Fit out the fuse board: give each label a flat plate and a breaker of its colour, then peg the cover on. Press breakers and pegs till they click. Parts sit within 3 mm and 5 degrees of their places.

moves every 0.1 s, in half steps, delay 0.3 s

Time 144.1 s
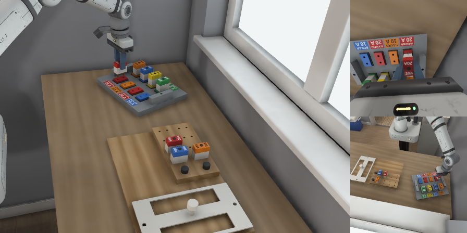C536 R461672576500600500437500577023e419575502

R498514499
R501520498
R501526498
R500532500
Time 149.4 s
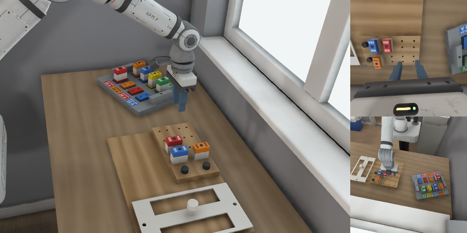C536 R517659490500600500461500592035e442556456

R543526434500508500500
R528532456
R513532479
R504526493
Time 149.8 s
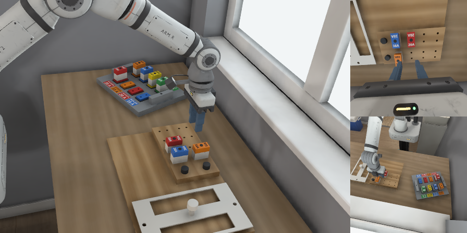C536 R529664471500600500466500594035e450562447

R501516498
R500508500
hold
hold
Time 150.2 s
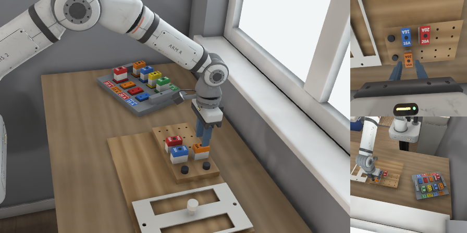C536 R533670465500600500468500595035e454566445

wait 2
R498508501
R498518501
R499530502
R500534500
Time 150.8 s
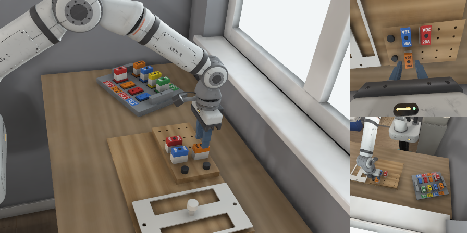C536 R533671465500600500468500595035e455567445

R500532500
R500522500
R500512500
hold
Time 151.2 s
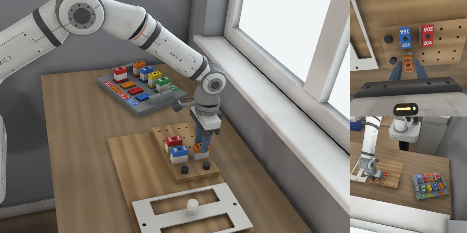C536 R533677465500600500468500595035e456569446

hold
R498498499500500500465
hold
hold
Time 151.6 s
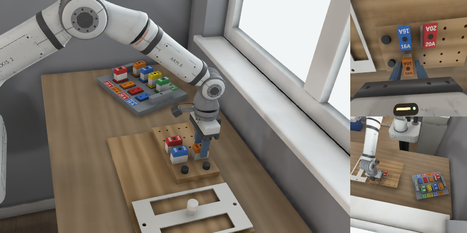C536 R533680465500600500468500595035e457571446

R500500500
hold
hold
hold
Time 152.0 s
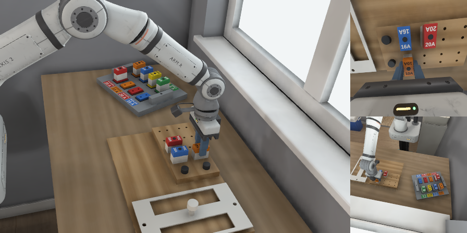C536 R533680465500600500468500595024e457571446

hold
R500488500
R500472500
R499446502
R497422503
R490406514
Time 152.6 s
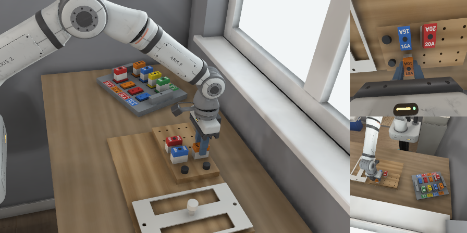C536 R533679465500600500468500595023e457570446

R484400524
R472410544500498500500
R462424562500494500500
R451448577500492500500
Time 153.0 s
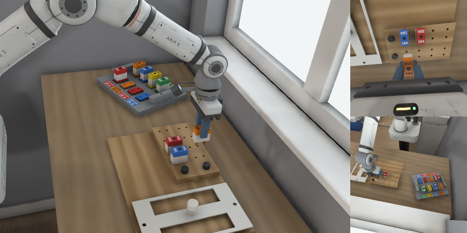C536 R532662467500600500468500595023e452563445

R447472586500490500500
R443494589500488500500
R443506591500488500500
R443512591502490501500
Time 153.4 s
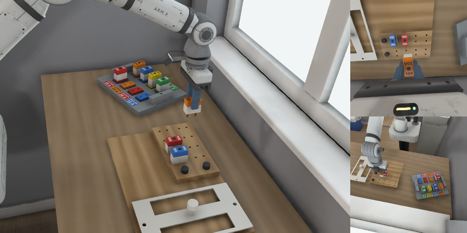C536 R523648481500600500464500593023e443554450

R443514589502492501500
R443516589500492500500
R443516591499490502500
R443516591499490502500
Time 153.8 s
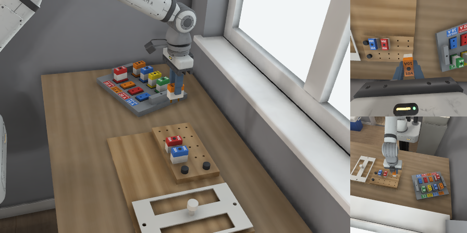C536 R511649500501600500456500590023e437552458

R443516589502490501500
R443516589502490501500
R443516589500492500500
R443516591500492500500
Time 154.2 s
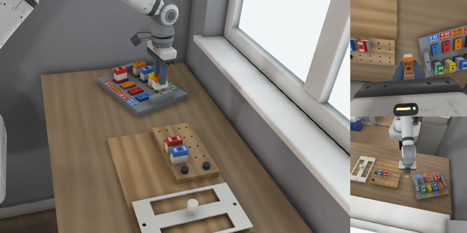C536 R498653520500600499450501587023e432553468

R443516591502490501500
R443516589502490501500
R443516589500490500500
R444518587500490500500
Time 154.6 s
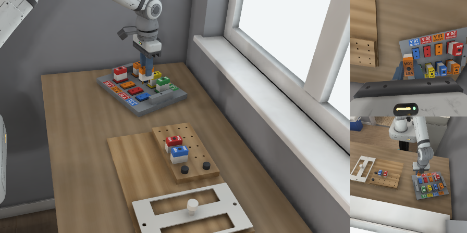C536 R486657539500600499444501583023e428557478

R448524582502492501500
R460540561502494501500
R476552539
R490548518
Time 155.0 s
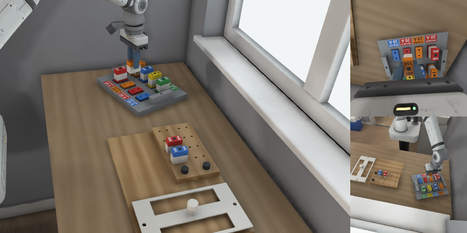C536 R474661558500600499439501579023e424563489

R499534504
R501516498
R499506498
hold
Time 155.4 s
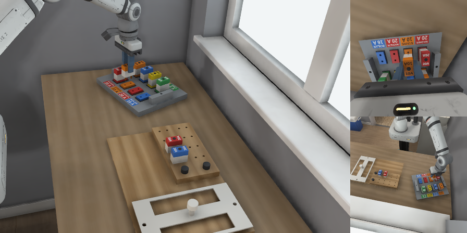C536 R469670566500600500437500578023e422570496

hold
hold
R498504499501498498500
R496508499
R496506499
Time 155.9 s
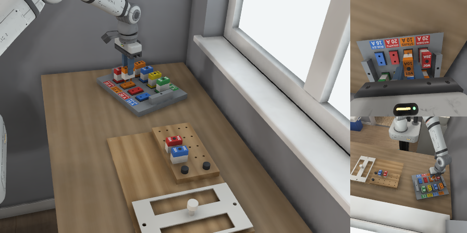C536 R469672565500600500437500578023e423571496

R500506500
R500510500
R500514500
R500518500
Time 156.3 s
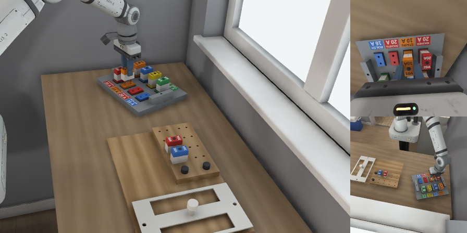C536 R469673565501600500436500577023e422571496

R500524500
R500532500
R500536500
R498534499
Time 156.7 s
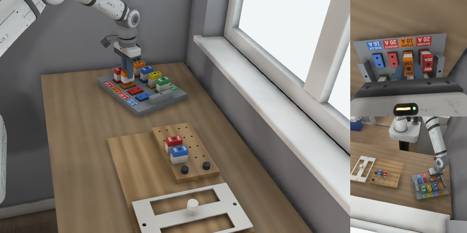C536 R469676565501600500436500577023e423573497

R498542499501500498500
hold
R498540499
R498524499
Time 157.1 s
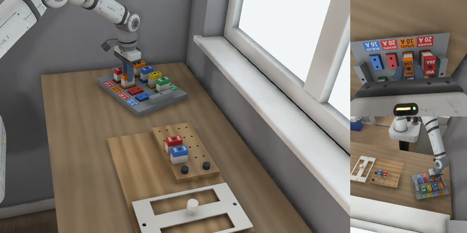C536 R469679565501600501436500577023e424575498

R498510499
R498502499
R498498499
R498496499
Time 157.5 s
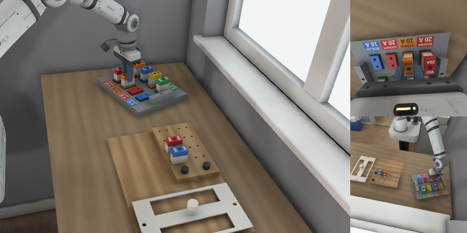C536 R469679565502600501436500577023e424574498

R498494499
hold
hold
R498494499499500502512
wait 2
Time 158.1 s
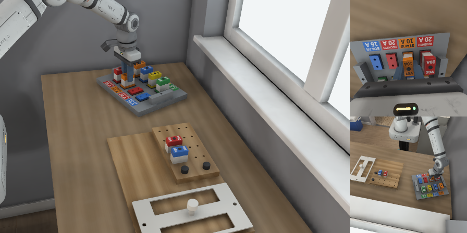C536 R469679565502600501436500577023e423574498

hold
hold
hold
hold
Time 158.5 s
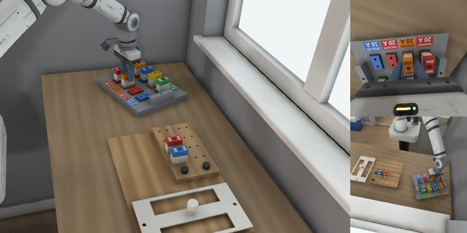C536 R469678565501600501436500577035e423573498

R500488500
R500472500
R501444498
R502420492
R509406478
